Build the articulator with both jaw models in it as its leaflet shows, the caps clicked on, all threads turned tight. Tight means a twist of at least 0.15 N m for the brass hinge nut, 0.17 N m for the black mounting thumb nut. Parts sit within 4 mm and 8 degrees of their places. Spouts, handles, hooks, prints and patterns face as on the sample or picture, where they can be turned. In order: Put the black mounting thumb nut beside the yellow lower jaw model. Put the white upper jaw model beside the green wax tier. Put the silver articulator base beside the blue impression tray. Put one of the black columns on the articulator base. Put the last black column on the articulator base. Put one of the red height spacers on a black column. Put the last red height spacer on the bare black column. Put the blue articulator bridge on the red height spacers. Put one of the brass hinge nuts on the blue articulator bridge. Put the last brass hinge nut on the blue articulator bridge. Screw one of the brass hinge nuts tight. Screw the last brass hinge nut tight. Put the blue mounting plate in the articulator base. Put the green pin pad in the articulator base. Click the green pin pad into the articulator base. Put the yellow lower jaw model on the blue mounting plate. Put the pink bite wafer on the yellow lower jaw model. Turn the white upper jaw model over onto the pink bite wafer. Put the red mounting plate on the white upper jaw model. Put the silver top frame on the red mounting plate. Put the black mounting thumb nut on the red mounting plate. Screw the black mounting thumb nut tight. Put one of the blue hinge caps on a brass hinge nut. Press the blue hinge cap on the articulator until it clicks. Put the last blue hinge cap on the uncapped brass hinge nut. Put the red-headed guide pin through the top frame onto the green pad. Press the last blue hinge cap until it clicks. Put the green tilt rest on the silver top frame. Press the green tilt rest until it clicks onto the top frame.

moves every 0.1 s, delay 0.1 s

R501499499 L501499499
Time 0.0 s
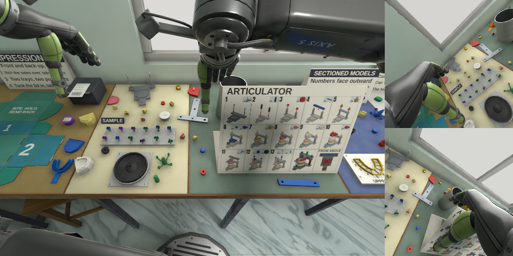C551 R511560332500600500517500599096t515488623i521606624m504606625r487607622l472604602e583520296 L440548330500600500484500401096t515512623i521394624m504394625r487393622l472396602e378515258

R501496499 L501496499
R501490498e499491500 L501489499e500491500
R501483498e500483500 L501482498e499484500
R501481499e500481501 L501481498e499482500
R501487499e499487501 L501487499e499488501
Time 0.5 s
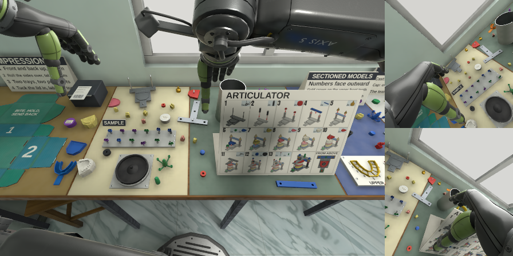C551 R511560332500600500517500599096t515488623i521606624m504606625r487607622l472604602e583520296 L440547330500600500484500401096t515512623i521394624m504394625r487393622l472396602e378516258

R501494499 L501494499
hold
hold
hold
hold
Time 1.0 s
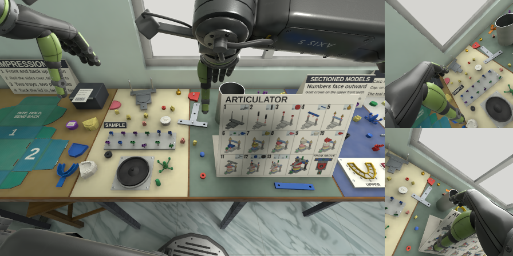C551 R511560332501600500517500599096t515488623i521606624m504606625r487607622l472604602e583520296 L440548330500600500484500401096t515512623i521394624m504394625r487393622l472396602e378516258

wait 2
L499498499
L497498499500499499500
L496499499e498503497
L494499498501498499500e498502494
L493498498501498498500e497504493
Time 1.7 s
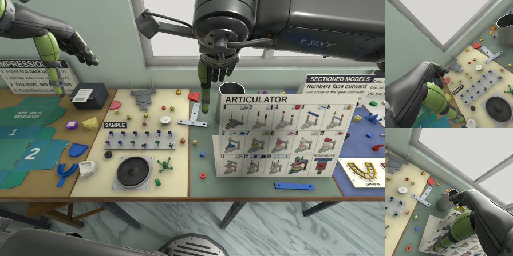C551 R511560332500600500517500599096t515488623i521606624m504606625r487607622l472604602e583520296 L439548330501600500485500401096t515512623i521394624m504394625r487393622l472396602e377517257

L492498499500498498500e496507494
L491499499500497498500e496508494
L490499499500497497500e495510493
L490499499500498496500e494512493
L490501499500498496500e494513493
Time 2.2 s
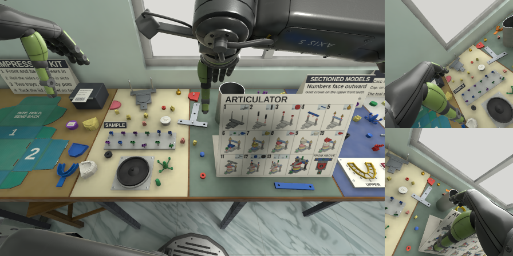C551 R511560332500600500517500599096t515488623i521606624m504606625r487607622l472604602e583520296 L433548330506600501490501401096t515512623i521394624m504394625r487393622l472396602e375520253

L490501499500498496500e495514495
L491502499500498496500e495515495
L492503499500499496500e495516496
L494503500500499495500e496516498
L496503500500500495500e496517499
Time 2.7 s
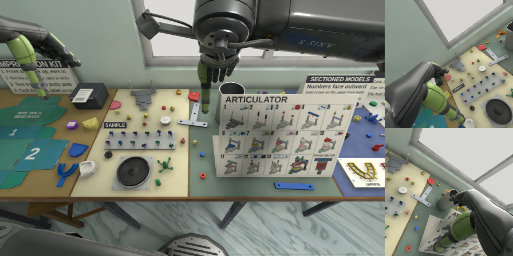C551 R511560332500600500517500599096t515488623i521606624m504606625r487607622l472604602e583520296 L428550330515599501494502400096t515512623i521394624m504394625r487393622l472396602e372531250

L497504501500501495500e497518501
L500504502500502495500e498517504
L503504502499502496500e498516507
L504504502499503496500e499515509
L507504504500504496500e499515510
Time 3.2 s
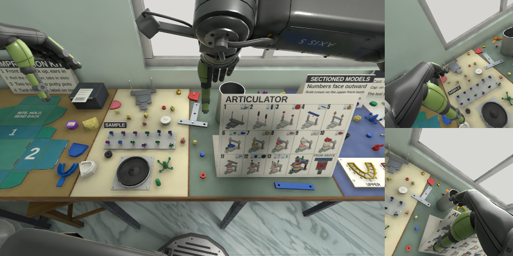C551 R511560332500600500517500599096t515488623i521606624m504606625r487607622l472604602e583520296 L427552331524597500492502400096t515512623i521394624m504394625r487393622l472396602e371538252

L509503504500505497500e500512511
L511502504500505498500e500509513
L512501504500505499500e502508514
L514499504501506500500
L514499504501506500500
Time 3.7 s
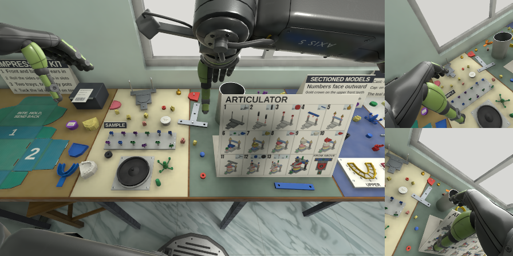C551 R511560332500600500517500599096t515488623i521606624m504606625r487607622l472604602e583520296 L432554334529596497483502401096t515512623i521394624m504394625r487393622l472396602e371544258

L514498504501506501500e504503516
Re499498500 L514497504501506502500e504496514
Re499500500 L514496503501506503500e504492512
L515495503501506504500e505492513
L515493503502506505500e507488515
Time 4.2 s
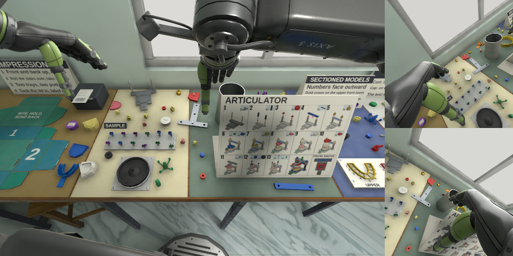C551 R511561332500600500517500599096t515488623i521606624m504606625r487607622l472604602e583520296 L438555337527596495473503404096t515512623i521394624m504394625r487393622l472396602e373545266

L511493503502505505500e505489511
L509495502501504505500e504489508
L507494502501504505500e504487507
L505493501502503505500e505486506
L504494501502502505500e504487504
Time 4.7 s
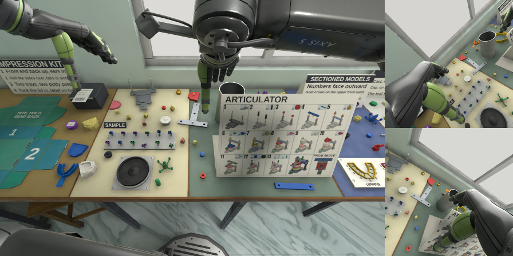C551 R511560332500600500517500599096t515488623i521606624m504606625r487607622l472604602e583519296 L443552339517598495463502407096t515512623i521394624m504394625r487393622l472396602e376538272

L503494500502502506500e504488504
L502493500502502505500e503489502
L501494500502501505500e504488502
L500494500501500504500e503490501
L500494500501500504500e502492501
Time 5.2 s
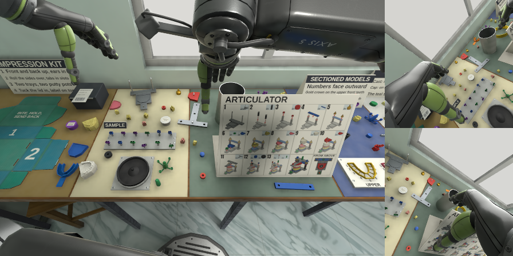C551 R511560332500600500517500599096t515488623i521606624m504606625r487607622l472604602e583519296 L444549340507600498460501409096t515512623i521394624m504394625r487393622l472396602e378532274

L500495500501500504500e502491500
L500496500501500503500e501493499
L500496499501500502500e501495499
L500496499501500502500e501495499
hold
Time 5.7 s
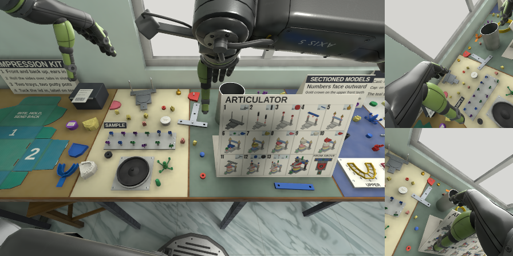C551 R511560332500600500517500599096t515488623i521606624m504606625r487607622l472604602e583519296 L443547341501600499460500409096t515512623i521394624m504394625r487393622l472396602e379527274

hold
hold
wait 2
L501498497
hold
hold
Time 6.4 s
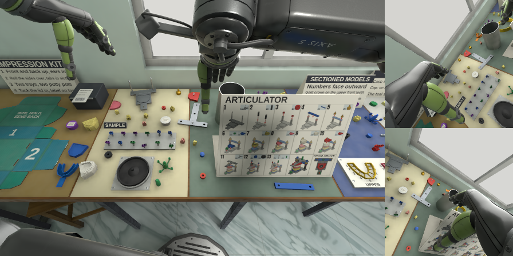C551 R511560332500600500517500599096t515488623i521606624m504606625r487607622l472604602e583519296 L443547341500600500460500409096t515512623i521394624m504394625r487393622l472396602e379527273

hold
hold
R500500497499500501500
R498501495498501503500
R495503493497501506500e501499499
R492504491495502508500e502496498
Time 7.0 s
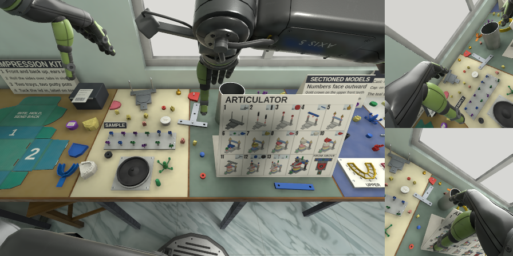C551 R510561331497600498517502598096t515488623i521606624m504606625r487607622l472604602e583520296 L443547341500600500460500409096t515512623i521394624m504394625r487393622l472396602e379527273

R490505488492503510500e502496498
R488505486490504512500e503496497
R486505483489505515500e504498497
R484503480487507517500e504498497
R482501478484509518500e505495496
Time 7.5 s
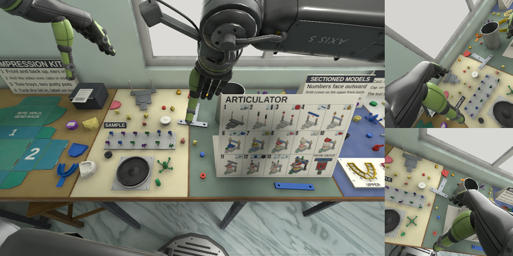C551 R502564323474595482522524595096t515488623i521606624m504606625r487607622l472604602e585518295 L443547341500600500460500409096t515512623i521394624m504394625r487393622l472396602e379527273

R480498477482511520500e505494495
R478495476480513522500e506495495
R478490477477516523500e507495494
R478484479474519523500e507494494
R477479482472522524500e507495494
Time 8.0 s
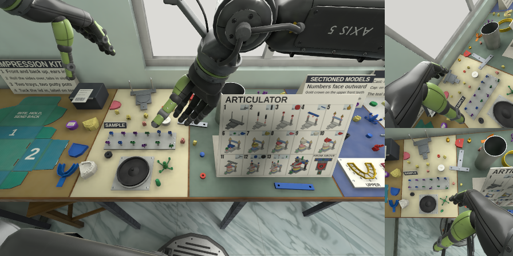C551 R488560310434565463525566570096t515488623i521606624m504606625r487607622l472604602e588515292 L443547341500600500460500409096t515512623i521394624m504394625r487393622l472396602e379527273

R478474487470525525500e508495493
R480468494467528525500e508494492
R483464501464530525500e508494492
R488462510462532525500e509495492
R494462519460533525500e509495491
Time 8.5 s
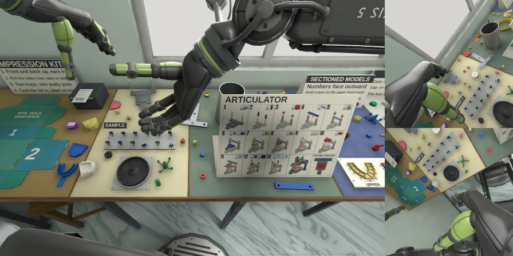C551 R475542308401506486505600506096t515488623i521606624m504606625r487607622l472604602e592511288 L443547341500600500460500409096t515512623i521394624m504394625r487393622l472396602e379527274

R501463528459534525500e509495491
R509467536458535525500e509496491
R517471541457536526500e509495490
R525475545457537528500
R533477545458536529500
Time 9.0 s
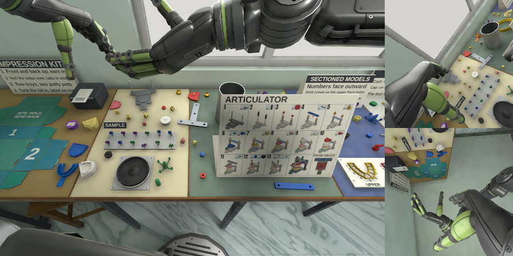C551 R481522333428480567437559450096t515488623i521606624m504606625r487607622l472604602e599507281 L443547341500600500460500409096t515512623i521394624m504394625r487393622l472396602e379527274

R541481543460536531500
R547485539462535531500e512501491
R550490533463534531500e513503491
R553497526464533531500e513505491
R553506518466532530500
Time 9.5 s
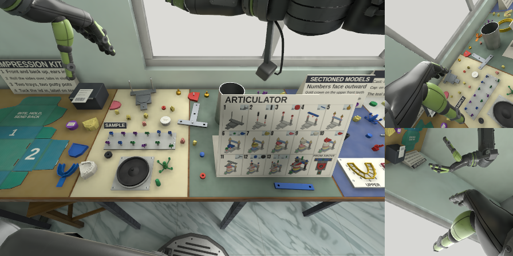C551 R506517354483515597402487485096t515488623i521606624m504606625r487607622l472604602e604508277 L443547341500600500460500409096t515512623i521394624m504394625r487393622l472396602e379527273

R551512509467531528500
R548518502468529526500
R544521494470527523500e511505492
R540523488471526520500e510506493
R535524483472524518500
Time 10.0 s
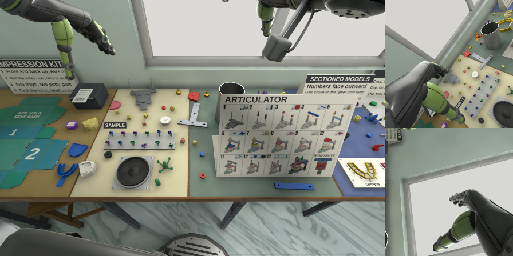C551 R533528356511570571429455555096t515488623i521606624m504606625r487607622l472604602e611510271 L443547341500600500460500409096t515512623i521394624m504394625r487393622l472396602e378527273

R529522479474522516500
R524519476476520513500
R521517474478518511500
R518515475481516509500e506505496
R514512476483514508500
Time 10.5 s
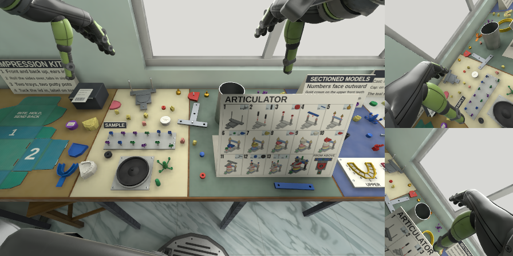C551 R547541343508596527469476592096t515488623i521606624m504606625r487607622l472604602e615511267 L443546341500600500460500409096t515512623i521394624m504394625r487393622l472396602e378527274

R511510478485511506500
R509507481488509504500
R507505484490507503500
R505503488493505503500
R503501492496503502500
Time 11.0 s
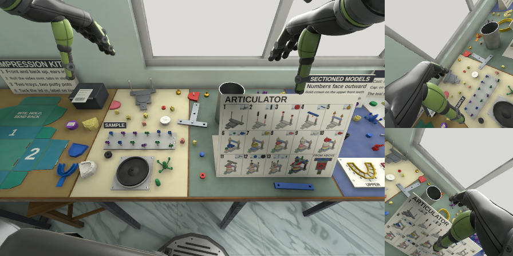C551 R552546332501600503488497599096t515488623i521606624m504606625r487607622l472604602e617513265 L443547341500600500460500409096t515512623i521394624m504394625r487393622l472396602e378527274

hold
R501499498499500500500
hold
hold
hold
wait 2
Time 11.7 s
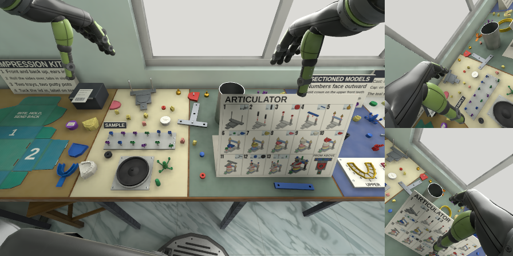C551 R552547331500600500489500599096t515488623i521606624m504606625r487607622l472604602e618513264 L443547341500600500460500409096t515512623i521394624m504394625r487393622l472396602e378527274

R501499498
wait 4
Li501500500r500511501l500502501
Li502500500m501500500r500542494l502524507
Lm502500500r502564467l506554496
Li502500500r503552448l507562468
Lr502524454l504539454
